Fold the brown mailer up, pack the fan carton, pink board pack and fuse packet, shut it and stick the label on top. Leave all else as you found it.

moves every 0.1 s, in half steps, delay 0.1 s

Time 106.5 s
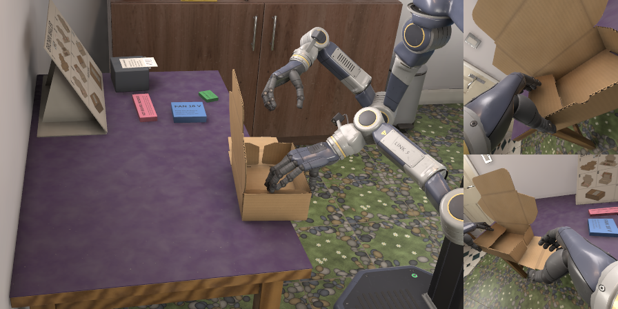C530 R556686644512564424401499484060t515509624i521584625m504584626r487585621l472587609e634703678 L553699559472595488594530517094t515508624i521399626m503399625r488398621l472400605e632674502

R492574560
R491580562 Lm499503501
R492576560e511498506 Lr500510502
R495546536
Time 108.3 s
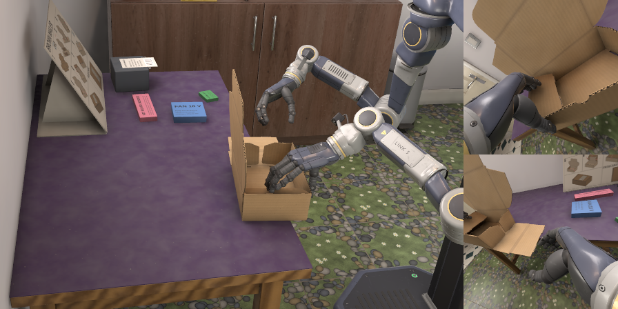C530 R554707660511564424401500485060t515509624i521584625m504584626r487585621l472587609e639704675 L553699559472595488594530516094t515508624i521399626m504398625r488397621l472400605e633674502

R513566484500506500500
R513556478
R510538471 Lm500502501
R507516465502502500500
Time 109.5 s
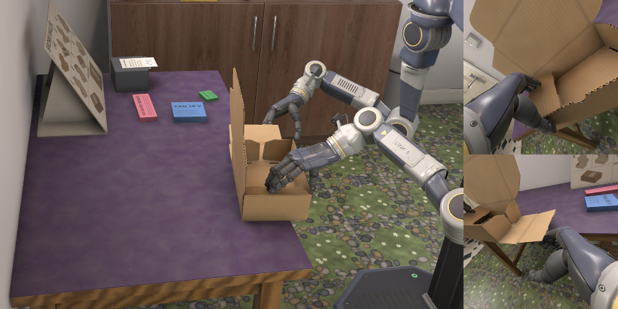C530 R558712647508565425401494485060t515509624i521584625m504584626r487585621l472587609e646707663 L553699559472595488594530517094t515508624i521399626m503398625r486398622l472400605e633674502

R496464491504474527500 Lm501503501r502511501
R494468489502476527500
R493470486502476527500
R491474484502474527500 Lr503510501
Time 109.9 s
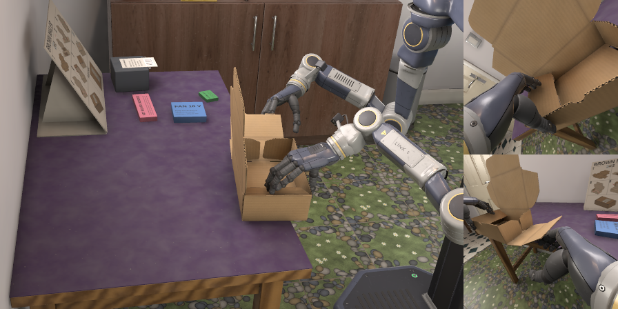C530 R557704645508569428409475467060t515509624i521584625m504584626r487585621l472587609e642706668 L553699559472595488594530517094t515508624i521399626m504398625r486398622l472400605e633674502

R487478483501474525500e476490536
R486480481499474524500e474490535
R486480481501476527500 Lr503511502
R484482478501474527500
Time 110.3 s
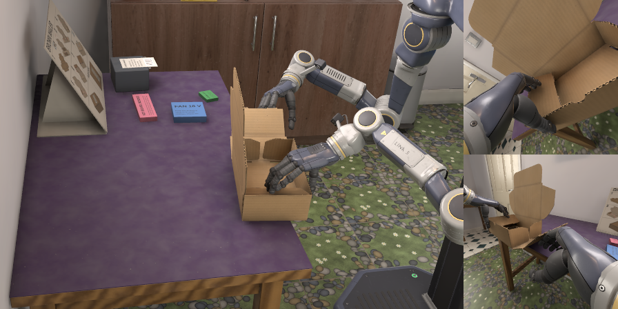C530 R554699642508571430423459450060t515509624i521584625m504584626r487585621l472587609e637704675 L553699559472595488594530517094t515508624i521399626m504398625r487398621l472400605e633674502

R485486476501474525500i500501501
R485488474501474525500 Lm500504500r503511502
R483490472499474524500i500502500
R484490470499474524500 Lm499504500
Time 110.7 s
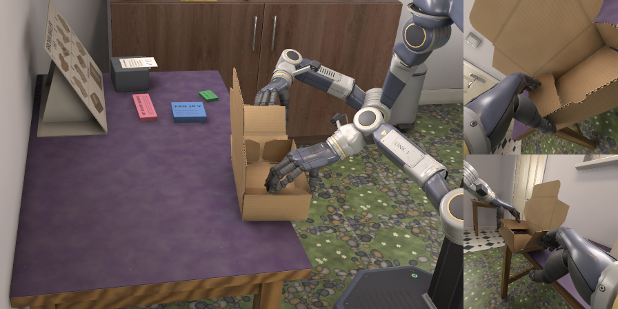C530 R550696637508573432444446437060t515509624i521583626m504584626r487585621l472587609e629701681 L553699559472595488594530517094t515508624i521399626m505398625r487397621l472400605e633674502

R484492470501474525500
R483494472501474527500
R483498472499476526500 Lm498504501
R483500472499476526500i501503500 Lr502511503
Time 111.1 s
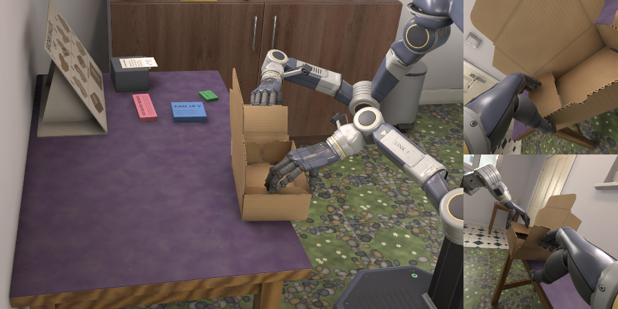C530 R547694631507574433469438428060t515509624i521583626m504584626r487585621l472587609e620697683 L553699559472595488594530517094t515508624i521399626m505398625r488398621l472400605e632674502

R483502472499476526500
R484502468499476524500
R487504463502478521500 Lm498503501
R493502456507484516500
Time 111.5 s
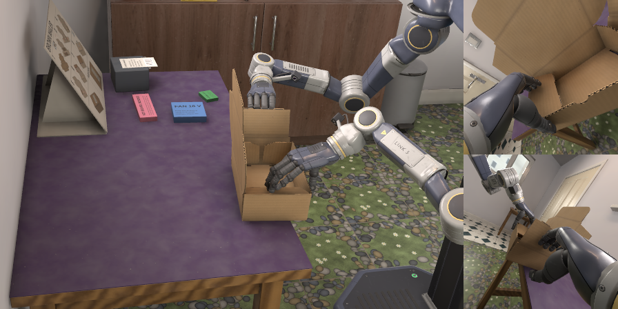C530 R543695625505574433495433426060t515509624i522585626m504584626r487585621l472587609e611693683 L553699559472595488594530517094t515508624i521399626m505399625r488398622l472400605e632674502

R499502449514494509500i499501500e482490496
R504502442524500503500e484490499 Lm497503500
R506504440533500501500i499501500
R507504438534500503500 Lm499502500r501508501
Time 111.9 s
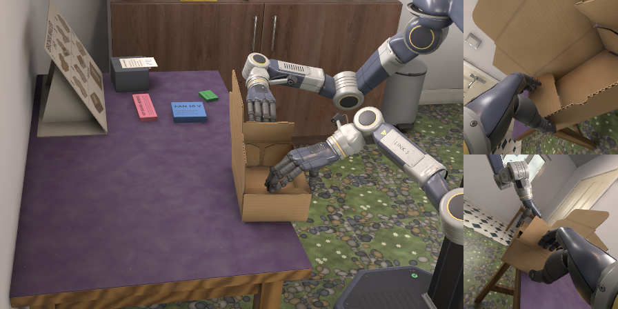C530 R542695615504581442506441419060t515509624i521584626m504584626r487585621l472587609e606690682 L553700559472595488594530517094t515508624i521399626m503399626r489400623l472400605e633674502

R508500442532502505500i500499500 Lm501498500r500503500
R509498459524502503500 Lm502497500r499493498
R506498483 Lr498490498
Lr498491498
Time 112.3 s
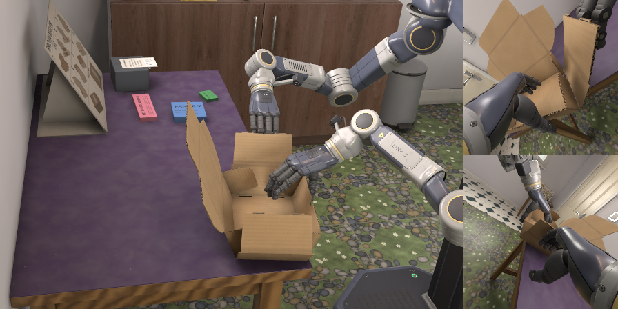C530 R543697604503592462507462408060t515509624i521585626m504584626r487585621l472587609e600686680 L553702558475596490595526518094t515508624i521399626m503399626r489407623l472400605e633674502

R502500500
hold
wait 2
R504500503
hold
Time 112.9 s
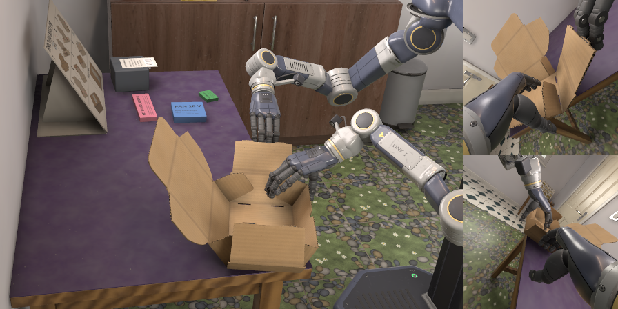C530 R543696604502593462506462408060t515509624i521585626m504584626r487585621l472587609e600686680 L553702558476596490595526518094t515508624i521399626m504398626r487398621l472400605e633674502

hold
R502500500
hold
R502502500504500501500t500504500i500496500m500496500r500496500l500497500
R498518498516500501500t500505500m500495500r500495500l500496500
R493532496528500502500t500505500i500495500m500495500r500495500l500496500
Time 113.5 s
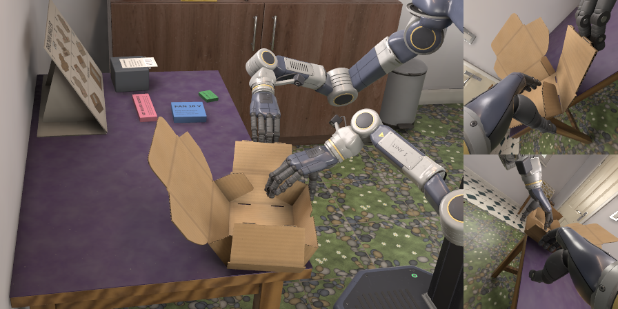C530 R543697604502593463506463407059t515510624i521584626m504583626r487584621l472586610e600686680 L553702558476596490595526518094t515508624i521399626m504398626r487398621l472400605e633674502

R494532499530500502500t500504500i500495500m500494500r500495500l500496500
R500526502528500502500t500504500i500495500m500494500r500495500l500496500
R502522502526500501500t500504500i500495500m500494500r500495500l500496500
R502518502526500503500t500504500i500494500m500494500r500495500l500496500e480478500
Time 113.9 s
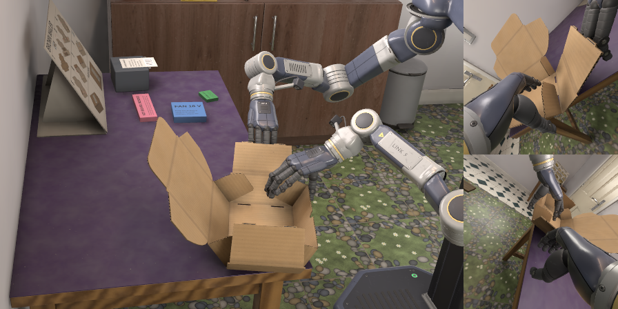C530 R542704604501599484507483402046t515516624i521577626m504575626r487577621l472580610e596683679 L553702558476596490595526518094t515508624i521399626m504398626r487398621l472400605e633674502

R502518502526500503500t500504500i500494500m500494500r500495500l500496500
R502518502524500503500t500504500i500494500m500494500r500495500l500496500
R503512505518500502500t500504500i500494500m500494500r500496500l500496500
R503504507t500504500i500494500m500494500r500495500l500496500
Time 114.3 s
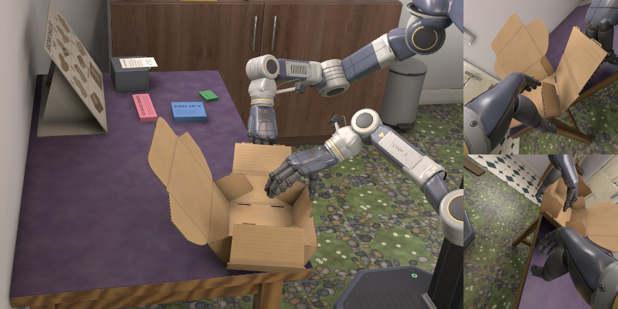C530 R542708606500600503507503400033t515521624i521570626m504568626r487571621l472575610e592679678 L553702558476596490595526518094t515508624i521399626m504398626r487398621l472400605e633674502

R503500507t500505500i500494500m500494500r500496500l500495500
R501498506498500500500t500505500i500494500m500494500r500496500l500495500
R501496506496500499500t500505500i500494500m499494500r500496500l500495500
R501496506494500499500t500505500i500494500m499494500r500496500l500494500
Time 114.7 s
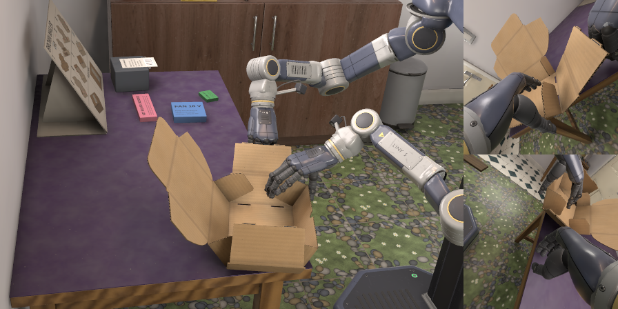C530 R542709607499600506507506400020t515526624i521562626m505560626r487565621l472569610e592678679 L553702558476596490595526518094t515508624i521399626m504398626r487398621l472400605e633674502

R501494504492500500500t500505500i500493500m500494500r500496500l500494500
R501494504492500500500t500505500i500493500m500494500r500495500l500494500
Rt500505500i500494499m500496499r500495500l500494500
Rt500505500r500495500l500494500
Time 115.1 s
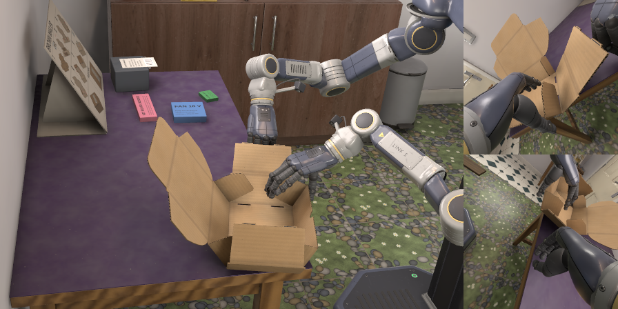C530 R542708608500600501507501400006t515532625i521554626m504552626r487560621l472561610e593680680 L553702558476596490595526518094t515508624i521399626m504398626r487398621l472400605e633674502

Rt500505500r500495500l500494500
Rt500505500r500495500
R502498500t500506500r500496500
Rt500503499
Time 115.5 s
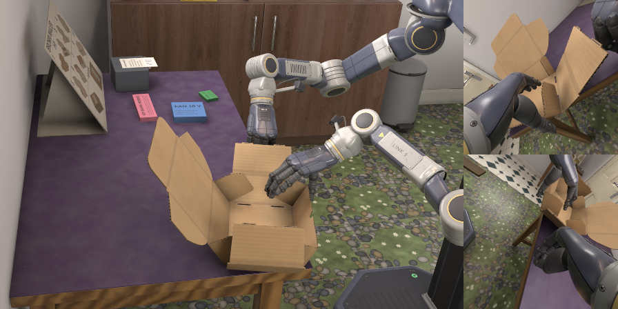C530 R541708608500600500507500400000t515538625i521551625m504550625r487553622l472554610e593680680 L553702558476596490595526518094t515508624i521399626m504398626r487398621l472400605e633674502

Rt500509497i500495499m500498500
Rt502519492i499489496m501495498
R502498500t502521491i499487495m501495497
Rt501511496i499493497m500498499
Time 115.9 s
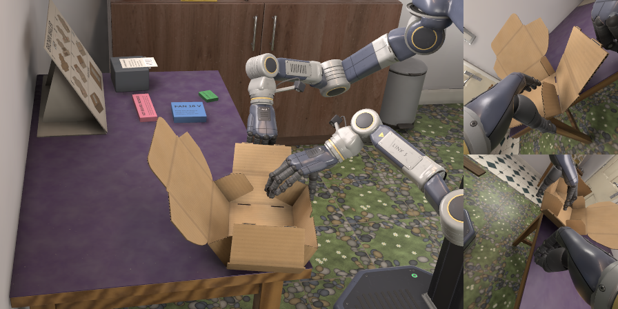C530 R542708608500600500507500400000t515542624i521551626m504549625r487551621l472553610e593680680 L553702558476596490595526518094t515508624i521399626m504398626r487398621l472400605e633674502

Rt501501500i500498499m500501500
Rt500500499
R502498500
Rt500502499
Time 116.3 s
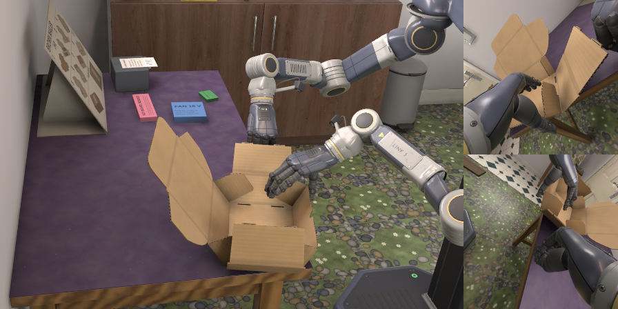C530 R542708608500600500507500400000t515542623i522551626m504550625r487551621l472553610e593680680 L553702558476596490595526518094t515508624i521399626m504398626r487398621l472400605e633674502

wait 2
R502506500
R502514498504500501500
R502520498
R502518500504500499500
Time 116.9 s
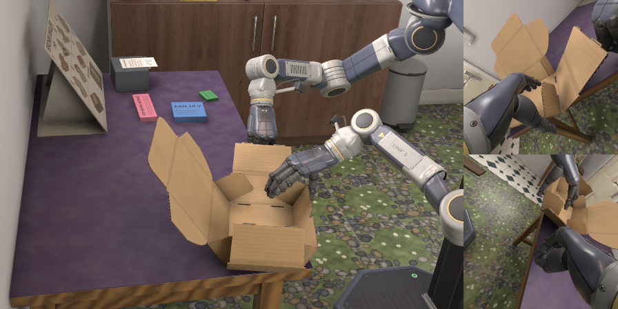C530 R542709608500600501507501400000t515541623i522551626m504550625r487551621l472553610e593680679 L553702558476596490595526518094t515508624i521399626m504398626r487398621l472400605e633674502

R502518500504500499500
R502516498504500501500
R504510501504500501500
Rt501507498i499495498m500499500
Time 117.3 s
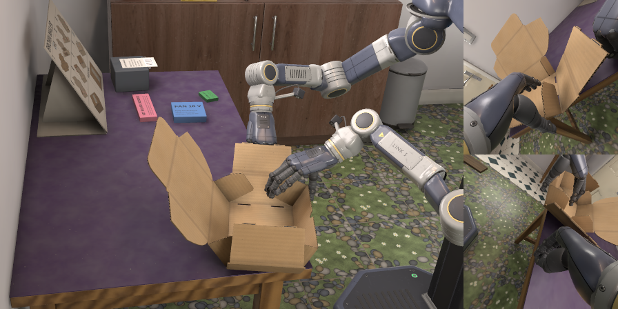C530 R542713608500600504507504400000t515541623i522551626m504549624r487551621l472553610e593680679 L553702558476596490595526518094t515508624i521399626m504398626r487398621l472400605e633674502

R502506500t503519493i498489495m500496498
Rt504529486i498483492m500493496
Rm500494497
R500502500t504517492i499490496m501499499r500503500l500503500
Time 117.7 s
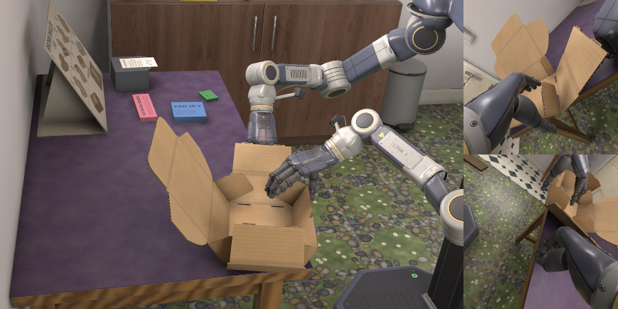C530 R542713608500600505507505400000t514544623i521551625m504549624r487551621l472553610e593680678 L554702558476596490595526518094t515508624i521399626m504398626r487398621l472400605e633674502

R500496500t503499499i501503499m501507501r500508500l500505500
Rt502487502i501510501m500509501r501507499l500508500
Rt501486502i501511500m500513502r500508500l499509500
Ri500510501m500509501r500507501l500506500
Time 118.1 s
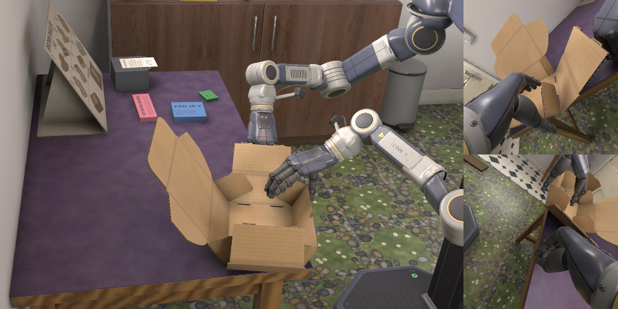C530 R542713608500600506507506400000t514542623i521554625m504554624r488557621l472559610e593680678 L553702558476596490595526518094t515508624i521399626m504398626r487398621l472400605e633674502

Ri500508500m500508501r500505501l501504500
Rt500498500i500506500m500506501
hold
Rt500496500i500508500m500508501r500503500l500504500
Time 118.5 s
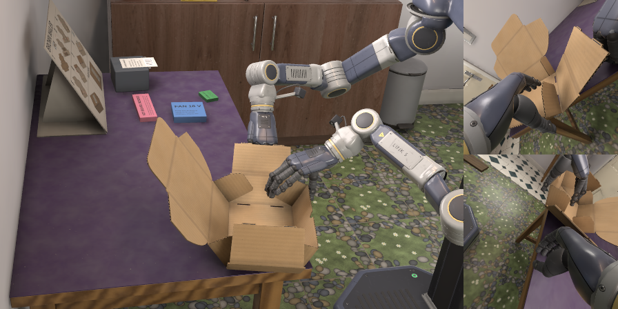C530 R542713608500600506507506400017t515531624i521563625m504563625r488564622l473565610e593680679 L553702558476596490595526518094t515508624i521399626m504398626r487398621l472400605e633674502

Rt500496500i499508500m500508501r500504500
R500500500m500507501
Rt500498500i500502501m500505501
R502496500
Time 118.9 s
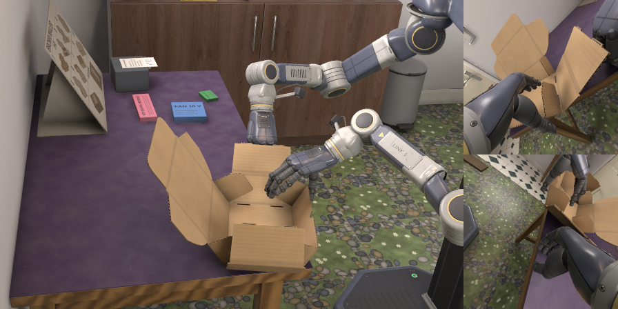C530 R542712608500600505507505400028t515527624i521571625m504569625r488568622l473569610e593680679 L553702558476596490595526518094t515508624i521399626m504398626r487398621l472400605e633674502

R496472499496500499500i500499501m500502501
R490446498492500500500i500498500m500499500
R490432498490500500500i500497500m500496500e481474504
R495432497486500499500m500496499e484478507
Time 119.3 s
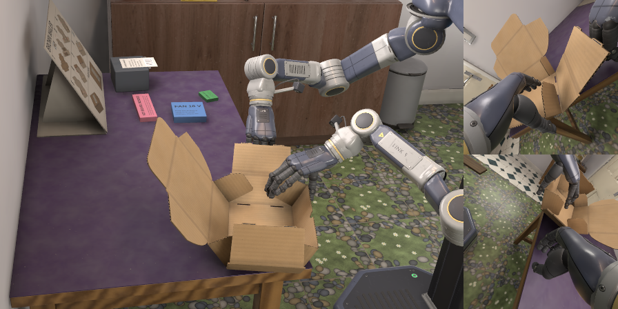C530 R540707608500600502507502400030t515526624i521570626m504572626r488568622l473569610e592678679 L553702558476596490595526518094t515508624i521399626m504398626r487398621l472400605e633674502

R496436497480500500500i500498500
R499446494478500499500
R502462480484500499500
R504480470
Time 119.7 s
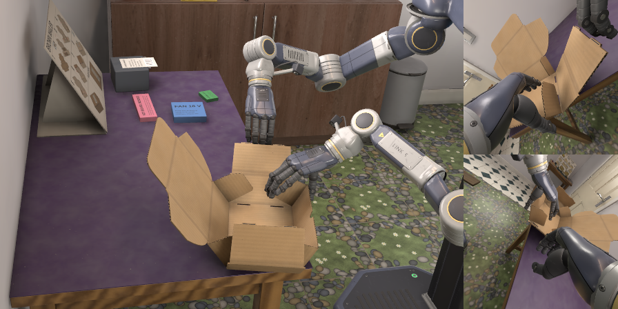C530 R539693606500599489507489401027t515526624i521568626m504568625r488568622l473569610e590676680 L553702558476596490595526518094t515508624i521399626m504398626r487398621l472400605e633674502

R505492478
R504496491
hold
Rm500500501
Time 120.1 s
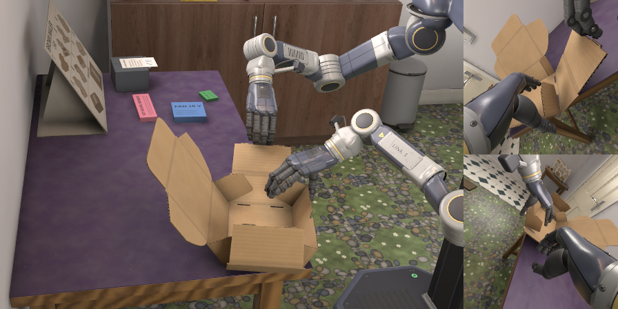C530 R540691602501599486507486401026t515526624i521567626m504567625r488568622l473569610e589675678 L553702558476596490595526518094t515508624i521399626m504398626r487398621l472400605e633674502

R502496502t500496500i500504500m500504501r500504500l500505500 L502494500t500498501i500501500m500502500r500502500l499500500
R504476511t500495500i500505500m500505500r500505500l500506500 L507474495t500495501i500499500m500500499l499500500
R505452517 L512452490t500489502i500502501m500501500r500504500l500501501
R504442519 L510448482500502498500t500484502i499505501m500503500r500501500l500499499
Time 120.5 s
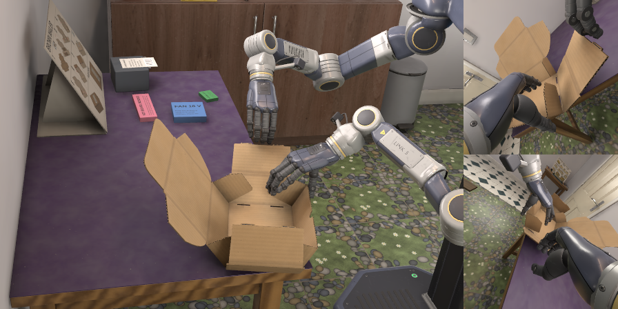C530 R540687603501599486507486401034t515522624i521571626m504571625r488572622l473574610e588674678 L554698558476596490595526518090t515504625i521399626m504399625r487400621l472401605e633673502

R500446518 L499454473503504496500t500487501i499507501r500499500e502472480
R489458514504494501500 L480466459506508491500t500508499i500496499m501500500e508468473
R476472509507488504500 L464476446511512486500t500514498i501493498m500498500l501501501e514468472
R460486504511484508500 L456482436514516482500
